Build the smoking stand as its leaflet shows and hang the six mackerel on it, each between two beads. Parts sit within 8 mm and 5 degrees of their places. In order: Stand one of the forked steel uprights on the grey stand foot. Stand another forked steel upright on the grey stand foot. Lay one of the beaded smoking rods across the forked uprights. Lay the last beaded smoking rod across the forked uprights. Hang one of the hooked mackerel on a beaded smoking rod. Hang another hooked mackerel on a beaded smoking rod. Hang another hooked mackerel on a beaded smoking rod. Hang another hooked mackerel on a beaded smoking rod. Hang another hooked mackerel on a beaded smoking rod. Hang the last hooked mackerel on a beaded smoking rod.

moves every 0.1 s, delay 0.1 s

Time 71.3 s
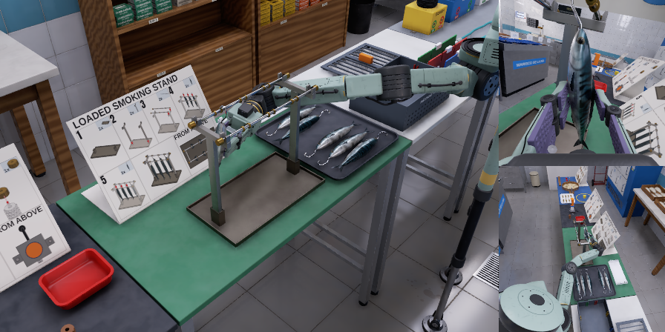C538 R476691520450504414415479549039e593669556

R501507496491503494500
R505510493492502494500
R505510493493501495500
R504508494495501496500
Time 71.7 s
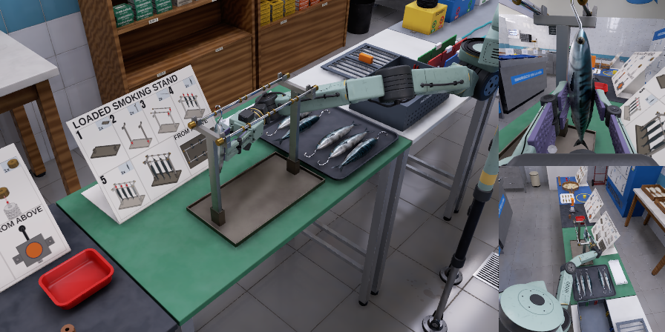C538 R476694519446498416416491554039e594669554

R503506496496501496500
hold
hold
hold
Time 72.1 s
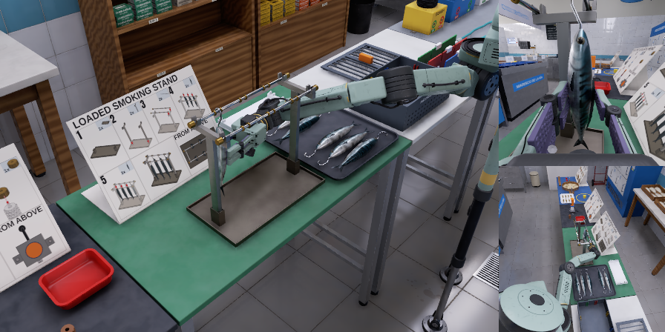C538 R478696517445496417417499555039e595669552

R500501500500500500513
hold
hold
hold
hold
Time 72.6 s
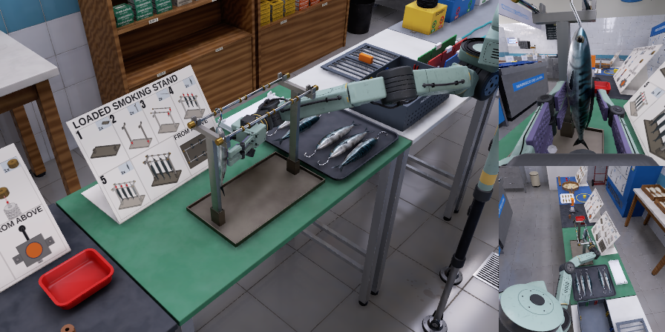C538 R478697517445496417417499555045e595669552

R500500500
hold
R503500505
R506500510
R508500518
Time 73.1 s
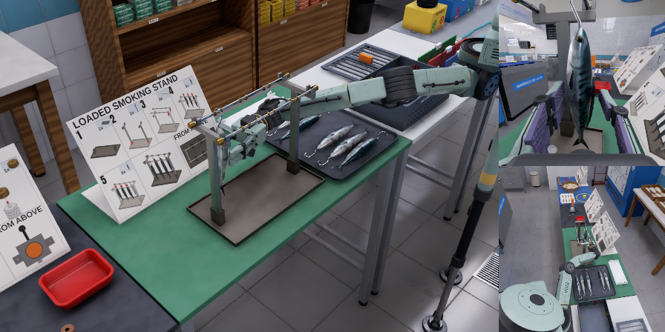C538 R478697518445496417417499555052e595669552

R507501524500500500494
R504504531502500498500
R503507534505499495500
R512511535510499491500
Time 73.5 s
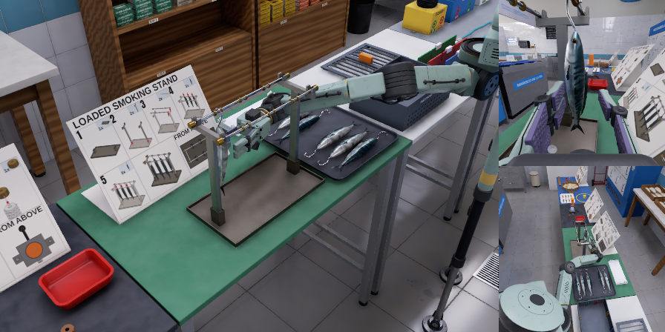C538 R481697526445496417417499555051e595666554

R523516535515498486500
R532519535517498483500e510486492
R536521536518498482500e510489491
R540521536519498481500e510494488
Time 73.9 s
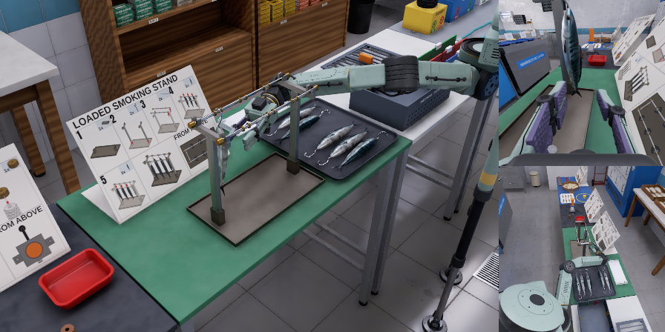C538 R490704543448523418416504554046e597661554

R543518536519498481500e510503484
R548514535519499481500e511503483
R551512534519499481500e512500484
R551508531519499482500
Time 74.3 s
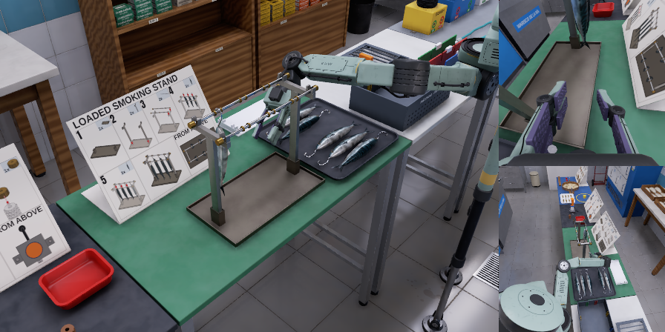C538 R509711560460558429418512556046e602660547

R552506531519500481500
R551504529519500481500e513496488
R550504529519500481500
R549503528519501481500
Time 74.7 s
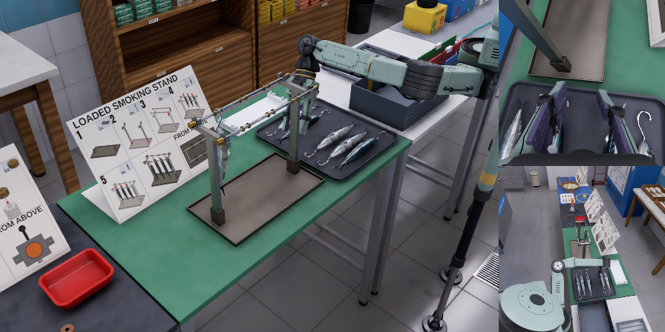C538 R531714573479583449422517560046e608658541

R548503528519501480500
R546504526518501481500
R542506523516500483500e506509490
R532512516512500487500e506507491
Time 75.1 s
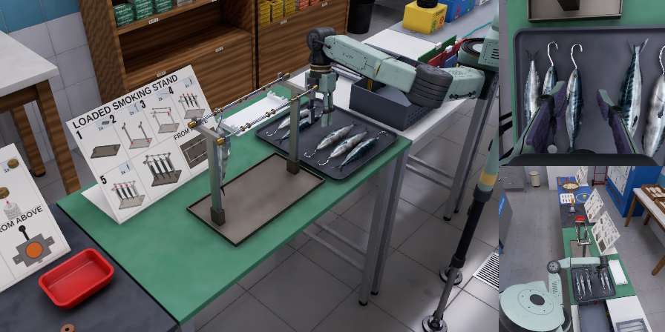C538 R549715584499595470428520566046e611662536

R519515508507500492500e503510493
R508512502
hold
hold
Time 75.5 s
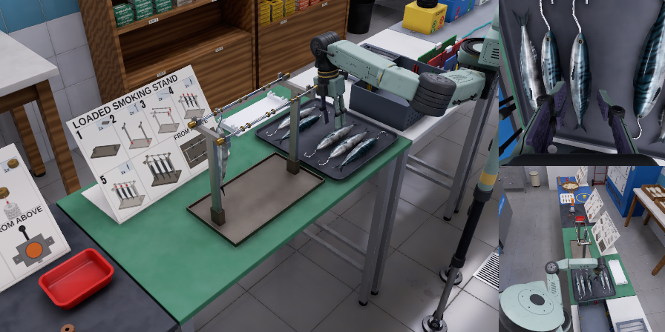C538 R561720590514598484432521570046e613665533

hold
R500504499501500499500e502498499
R500509497e504496498
R501512497e505494498
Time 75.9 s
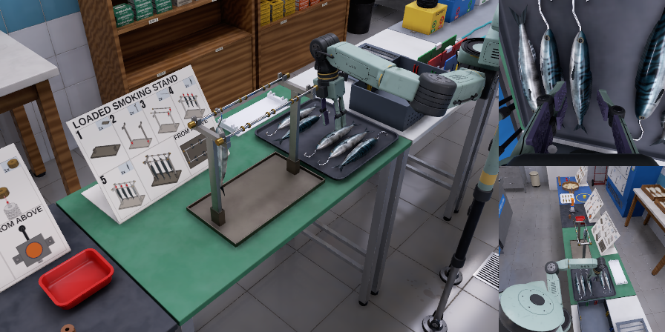C538 R561722589515598485432521570046e613665533

R502514497e504497498
R502514498
R502513498
R501510498
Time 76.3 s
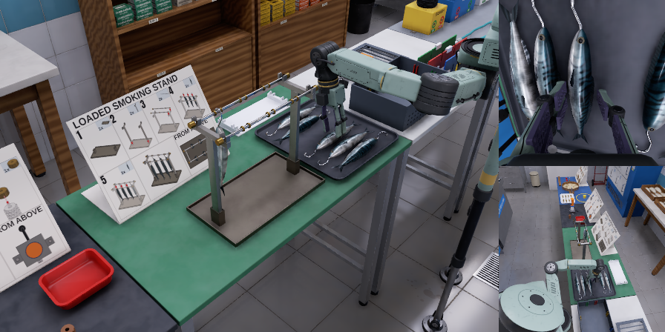C538 R562727588515598485432521570046e615664532

R501507499
hold
hold
R500501500500500500488
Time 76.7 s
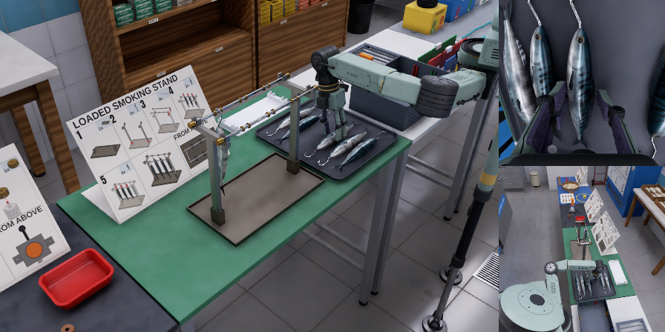C538 R562730588515598485432521570046e615666531

hold
hold
hold
hold
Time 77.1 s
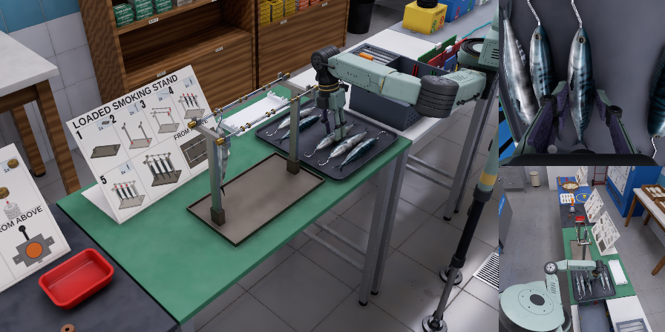C538 R562730588515598485432521570039e615666531

hold
R500494500
R499487500
R494478498499500503500
